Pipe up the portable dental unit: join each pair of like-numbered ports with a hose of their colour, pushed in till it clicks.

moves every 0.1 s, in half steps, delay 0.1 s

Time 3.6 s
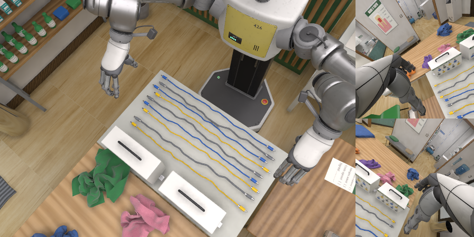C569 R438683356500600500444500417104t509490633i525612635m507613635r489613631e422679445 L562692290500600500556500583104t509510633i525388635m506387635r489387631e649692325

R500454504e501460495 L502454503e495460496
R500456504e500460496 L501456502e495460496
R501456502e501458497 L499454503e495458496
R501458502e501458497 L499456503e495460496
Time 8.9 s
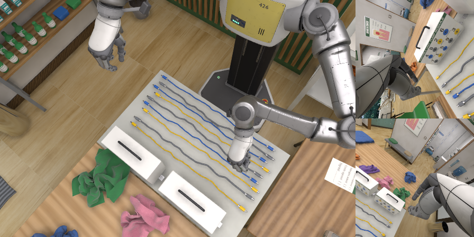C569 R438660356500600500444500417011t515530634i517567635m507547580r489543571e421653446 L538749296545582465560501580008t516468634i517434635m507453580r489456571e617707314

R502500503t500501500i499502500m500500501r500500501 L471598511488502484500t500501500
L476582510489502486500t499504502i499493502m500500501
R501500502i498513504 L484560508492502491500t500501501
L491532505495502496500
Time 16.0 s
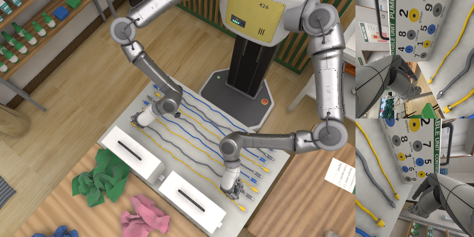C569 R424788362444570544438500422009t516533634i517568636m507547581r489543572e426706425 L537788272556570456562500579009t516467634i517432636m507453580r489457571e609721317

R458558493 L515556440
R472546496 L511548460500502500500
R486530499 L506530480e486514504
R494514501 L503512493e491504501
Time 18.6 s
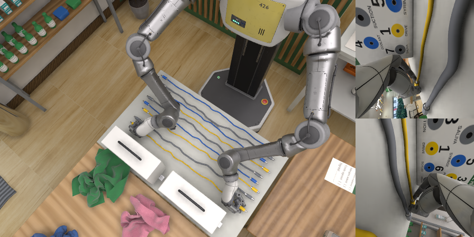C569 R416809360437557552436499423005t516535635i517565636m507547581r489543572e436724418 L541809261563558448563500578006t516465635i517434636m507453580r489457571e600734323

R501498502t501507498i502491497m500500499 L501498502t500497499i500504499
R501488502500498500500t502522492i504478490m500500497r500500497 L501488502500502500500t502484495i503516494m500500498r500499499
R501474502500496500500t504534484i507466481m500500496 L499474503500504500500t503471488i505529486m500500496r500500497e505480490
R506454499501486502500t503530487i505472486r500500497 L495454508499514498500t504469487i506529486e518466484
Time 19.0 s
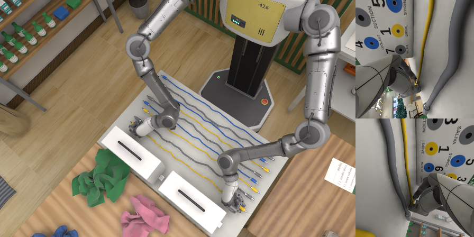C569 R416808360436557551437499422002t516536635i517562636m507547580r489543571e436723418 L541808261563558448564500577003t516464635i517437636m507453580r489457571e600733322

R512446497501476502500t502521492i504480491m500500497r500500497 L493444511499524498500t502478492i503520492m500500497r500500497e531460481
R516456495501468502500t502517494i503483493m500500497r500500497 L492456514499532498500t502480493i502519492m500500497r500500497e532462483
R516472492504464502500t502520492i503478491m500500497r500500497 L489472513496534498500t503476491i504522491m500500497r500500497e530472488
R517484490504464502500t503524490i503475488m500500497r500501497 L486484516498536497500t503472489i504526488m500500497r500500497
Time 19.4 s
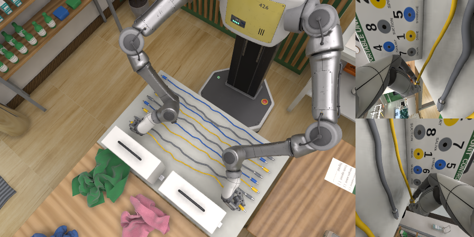C569 R418799358428556541450499413001t516538634i519563636m507547575r489543567e431715421 L539799262555557438575500566001t516463634i518438636m507453576r489457567e607725319

R517490490501464502500t502517494i500482492m500500497r500501497 L486490516499536498500t504469486i504530485m500500497r500499497
R519494493500464500500t502518494i497480491m500500497r500501497e487478510 L487492517500536500500t504466484i501533482m500500497r500499497
R519494493499464498500t503518494i502480492m500500497r500501497e487476510 L486494520500536500500t505463482i504536480m500500497r500499497
R521494492499464498500t503523491i503477490m500500497 L487494522500536500500t505463482m500500497
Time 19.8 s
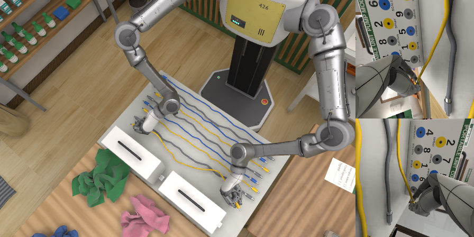C569 R422796355419555521475500403001t516537634i518563636m507547572r489545563e428710423 L535797265537555425590500544000t516462634i518438636m507453572r489456563e614721317

R521498492502464499500t504526489i504474488m500501497r500501498 L486496520503536501500t506463482m500499497r500499498
R519498493502464499500t505530487i501470485r500502499 L486498520503536501500t506463481
R521496492499462498500t505531486i495467482m500501499 L485496518501536502500t506463481r500498499e521484499
R521498492499462498500t506535483i504464480e485492525 L486498520501536502500t506463481
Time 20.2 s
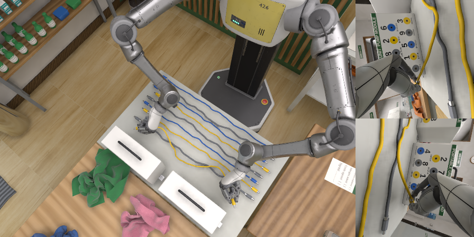C569 R425796352416555502499501400000t517539634i525562636m507548568r489546561e425706426 L531796268519555419597499522001t516462634i518438636m507452569r489455561e620717317

R520498490499464498500t506536483m500501500e483502534 L486498520503536501500t505464482
R518500491501464497500t507536482i507465481 L486500520503538501500t505464482
R519500489501462497500t507536482 L485498518503538501500t506464482
R519500489498462497500 L483500518503536501500t506464482
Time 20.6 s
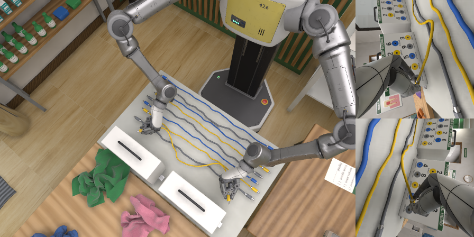C569 R431796349420556476529501404001t516538634i518562636m507549568r489547560e421705432 L527796273494556417600500492001t517462634i518438636m507452568r489453560e625715317

R516500488498464497500 L482500516503534501500t506464482
R511502491499472498500e495494510 L484500512501530502500t506464482
R509502492501480497500e500498500 L486502508501522502500t506464482
R506502491501482497500t506532485i507467483e500500500 L479502515503520501500t506464482
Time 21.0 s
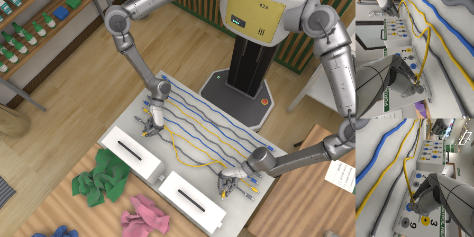C569 R435796346429556457552500415001t517538634i517562636m507549568r489547560e419703436 L522796276473557422595500468001t517462634i518438636m507452568r489453560e630719320

R506502491499482498500t505525490i505474489m500500499r500500499 L485500509502518499500t506464482
R507502489499478498500t504517494i503482493 L494504501501520497500t506464482
R510504482499470498500t504516494i503483493 L495508499499526498500t506464482
R508510474499464498500t505519493i504480492 L479510501499532503500t506464482
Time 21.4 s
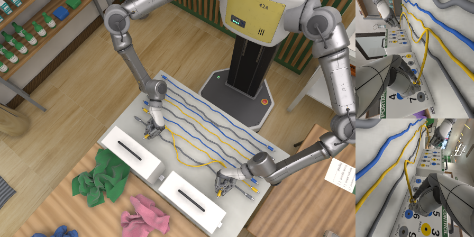C569 R436797343436557449562500421001t517538634i517563636m507549567r489547560e419703437 L519797277465558426590500457001t517462634i518438636m507452568r489453560e634740331

R501518467502466499500t505523491i505476490e507524493 L466514495499532503500t506464482
R492518472502478499500t505527489i505473488m500500501r500500501 L469512491501522502500t506464482
R491508482502490499500t506531487i506470485 L479502492t506464483i507535481
Rt505527489i505474488 L493496497498502501500t505472488i505528487m500499499r500500499
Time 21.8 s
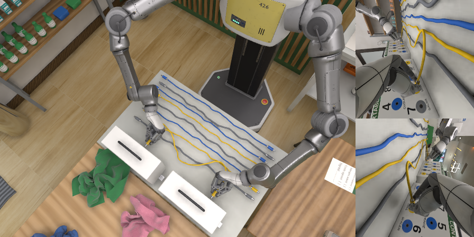C569 R437800336450557435579500439002t516538634i517562636m507549567r489547559e420707437 L513801276448558437577501437001t517462634i518438636m507452568r489453560e625753339

R503494501t504518494i503481493m500500499r500500499 L500494500t503480493i503520492m500499498
Rt504516495i503483494m500500499r500500499 Lt503483494i503517493m500499499
Rt504517494
Rt504517494i503482493m500500501
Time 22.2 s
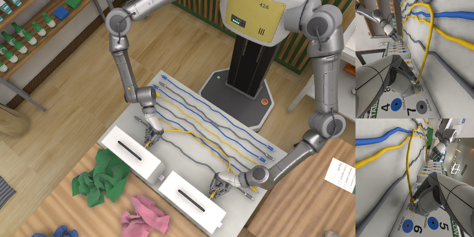C569 R437801335451558435580500440002t516538634i517563636m507549567r489547560e420707437 L512801275447557437577500436002t516462634i517438636m507451567r489453559e624754339

hold
hold
R500496500 L501496502
R497496495 L500496500
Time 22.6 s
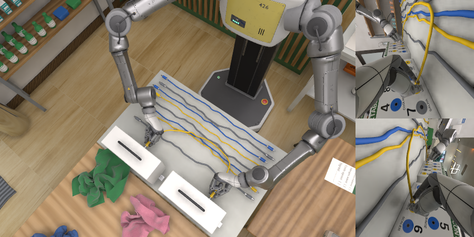C569 R437801335451558435580500440002t516538634i517563636m507549568r489547559e420707437 L511801275447558437577500436002t516462634i517437636m507450567r489453559e624754339

R498496492 L496496498
R499496491 L493498497
R499496494 L493498497
R497498495 L495496496
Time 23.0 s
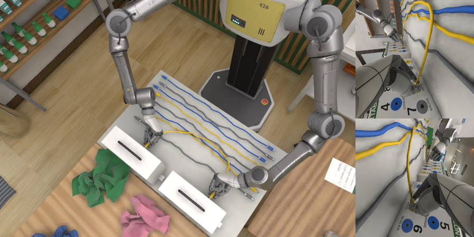C569 R436800333451558435580500440002t516538634i517563636m507549568r489547559e420707436 L511801274447557437577500436002t516462634i517437636m507450567r489453559e622753338

R497496495 L495496496
R495496496t505519494i504479492r500500501 L495498496t503482494i503518493m500501501r500500501
R495498496t505523492i505476490 L497498495t504478492i504522491
Rt505526489i505472487 Lt504474490i505526489
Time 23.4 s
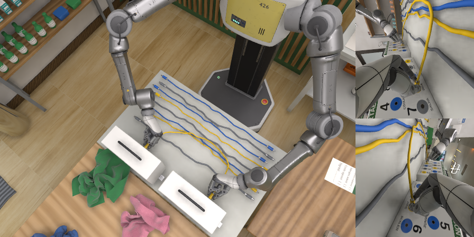C569 R435800332451558435580500440002t517538634i517563636m507549568r489547559e421707435 L510800274447558437577501436002t516462634i517437636m507450567r489453559e621753338

Rt506530487i507469485 Lt505470487i506529486
Rt506533485i507465482 Lt505467485i506532484
R495496496t506534483i508463480 Lt506463482i508536480
R490496492t506534483 L495496491t506464482
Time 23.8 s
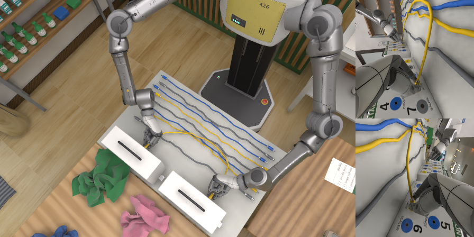C569 R435801332451558435580500440001t517539634i517563636m507549568r489547560e421707435 L510801274447558438577501436001t516462634i517438636m507451568r489453560e621753338

R486496488t506534483 L489496486t506464482
R484498486t506534484 L487496482t506464482
R483496484 L487496482t506465483
R482496483t504534483 L487496480t506465483
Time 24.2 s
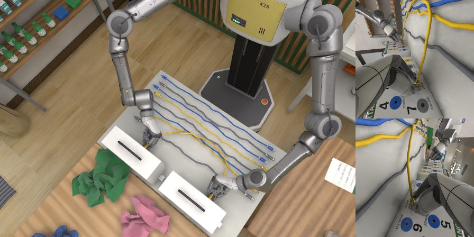C569 R434800331452558435580500440000t517539633i517563636m507549568r489547560e421706434 L509800272447558438577501436000t517461634i517437636m507451568r489453560e619753337

R481498481t504534483 L487496480t504465482
Rt504534483 L488496484t504465482
R488498484t504534483 L489496486t504465482
R486500485t504534483 L489498486t504465483
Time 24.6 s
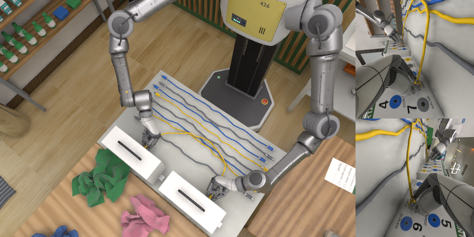C569 R433800330452559435580500440000t517539633i517563636m507549568r489547560e422706432 L508800272447558438576501436000t517461634i517437636m507451568r489453560e617753337

Rt504534483 L488498484t504465483
R483500484t504534483 Lt504465483
R486498488t504534484 L491496485t504465483
R493498497t504534484 L500496496t504465483
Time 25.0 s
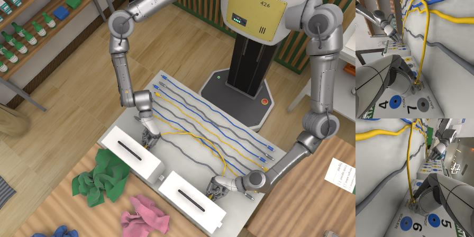C569 R433800330452558435580500440001t517539633i517563636m507549568r489547560e422706432 L508800272447558438577501436000t517461634i517438635m507451568r489453560e616753337

R500498504t504534484 L505496504t504465483
R500498504t504534484 Lt504465483
Rt504534484 L504496502t504464482
Rt504535483 Lt504464482
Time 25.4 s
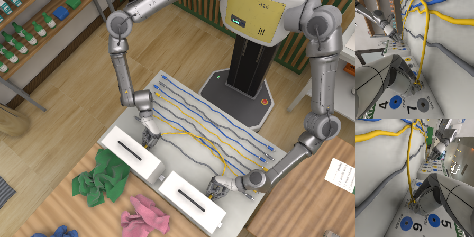C569 R434800330451558435580500440001t517539633i517563636m507549568r489547560e421707434 L508800272447558438577501436001t517461634i517438635m507451568r489453560e619753337

Rt504535483 Lt504464483
Rt504535483 Lt504464483
Rt504534483 L501496502t504464482e501484486
Rt504534483 Lt504464482e507466473
Rt504534483 Lt504467485i507533483e507460470
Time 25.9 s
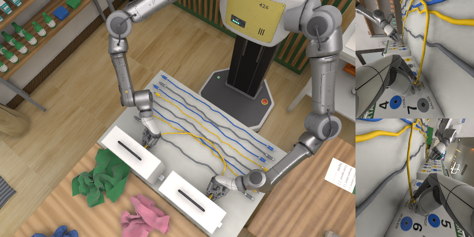C569 R434800330451558435580499440001t517539633i517563636m507549568r489547560e421707434 L508800272447558437577501436001t517461634i517438635m507451568r489453560e620752336

Rt504535483 Lt504464483i507535481e504462472
Rt504535483 Lt504465483e502464473
Rt504535483 Lt504466484i507534482e500466477
Rt504535483 Lt504464482i507536480e499468479
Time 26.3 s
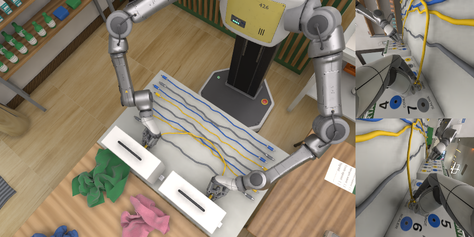C569 R434800330451558435580499440001t517539633i517563636m507549568r489547560e421707434 L508800272447558437577501436001t517461634i517437636m507451568r489453560e622743330

Rt504535483 Lt504464482e497470480
Rt504535483 Lt504464482e496472482
Rt502522492i504476490 L504496502t502477491i504523490
R500496504t500504499i500496499 Lt500496499i500504499e496486493
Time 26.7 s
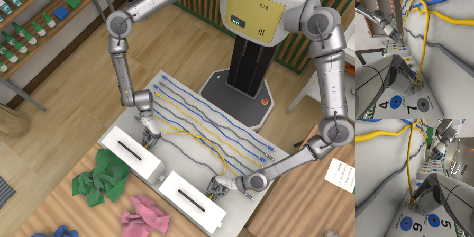C569 R434800330451558435580499440001t517539633i517563636m507549568r489547560e421707434 L508800272447558437577501436001t517461634i517437636m507451568r489453560e623737326

R502494508t500499500i499500500 L506494506t500501500i500499500
R509490515i496500499 L513486513
R517478525498504501500t500499499i499500499e492494517 L521478522500496500500t500501500
R527466537499512498500t500499500e487486524 L531468532503486501500i500501499
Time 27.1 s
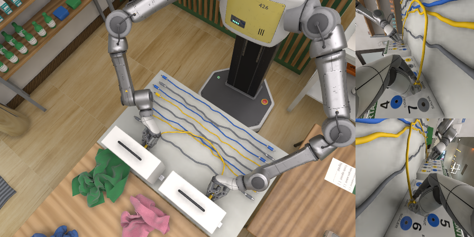C569 R434800331451558435580499440003t516537634i517565637m507549568r489547560e420706436 L509800272448558437577500436003t516462634i517435636m507451568r489453560e625734325

R526466543499522498500t499496500i499504500e491482515 L535468535503478501500t499504500i499497500
R514476534501530497500m500498504r500498505e497482499 L530476522503472501500t499505500i499496500m500502504r500502505
R500490523501534497500t499497501m500499504r500497507e503490489 L521488508503468501500m500503505
R493496519500536496500m500499508r500497507e505498485 L519496500504464500500t500502500m500501505r500501506
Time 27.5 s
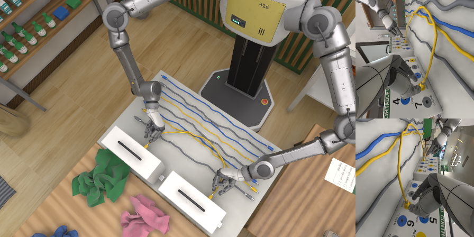C569 R438793339443559442570498429007t516535633i517567636m507548569r489547561e418702439 L517794278457559431585502448007t516465634i517433636m507452569r489454561e635734328

R489498521500536496500m500500504r500499506e507500481 L519496500504464500500m500500508r500501506
R489496521501536497500r500499504 L522494501503464501500r500501505
R490496522501536497500m500500502r500500503 L524494502503464501500r500501504
R490496522499536498500m499501504 L525496499503464501500m500500502
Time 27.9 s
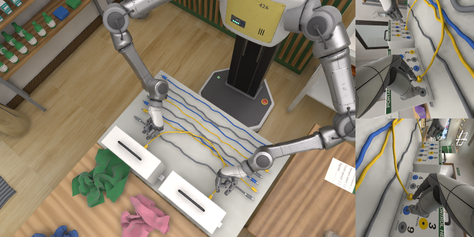C569 R435793344432561459549497413009t516533634i516569636m507547575r489544570e419701437 L522793277476561425596503472009t516467634i516432636m507454577r489456569e638739332

R489496521498536497500 L525496499503464501500m500499502
R489496521500536496500m500500502e509510485 L523498500503466501500e491522512
R489498523501536497500m500500502e508508483 L524498497503466501500
R487496522501536497500e508510486 L526498496503464501500
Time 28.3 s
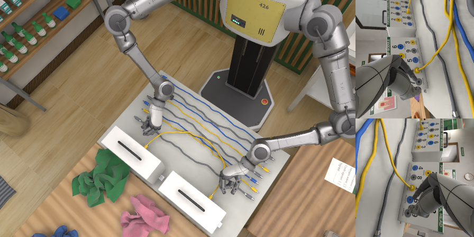C569 R432793348426563476528496404009t516533634i516569636m506548578r489544571e420703435 L527793277493563423600504495009t516467634i516432636m507453580r489456571e638745336

R487498522500536496500m500500501e509516488 L525498499504464500500
R487498522500536496500e509514488 L525498499503464498500
R487500524501536497500e509514488 L524498497503464498500
R487500522501536497500e509516488 L526500496503464501500
